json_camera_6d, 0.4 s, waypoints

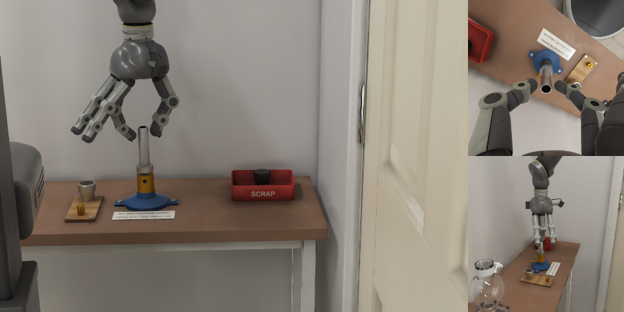R -179 -55 1520, 1 95 31, -87 16 -46, 30, tips 0 -28 176, 30 121 160, 0 26 178, -30 122 159. Camera 570, -1 -95 -31
{"arm": {"position": [-0.179, -0.055, 1.520], "rotation": [0.490, 0.264, -0.831, -0.872, 0.163, -0.462], "gripper": 0.030, "thumb": [0.000, -0.028, 0.176], "index": [0.030, 0.121, 0.160], "middle": [0.000, 0.026, 0.178], "ring": [-0.030, 0.122, 0.159]}}

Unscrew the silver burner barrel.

{"arm": {"position": [-0.179, -0.055, 1.520], "rotation": [-0.276, 0.302, -0.913, -0.961, -0.070, 0.267], "gripper": 0.030, "thumb": [0.000, -0.028, 0.176], "index": [0.030, 0.124, 0.157], "middle": [0.000, 0.026, 0.178], "ring": [-0.030, 0.124, 0.157]}}
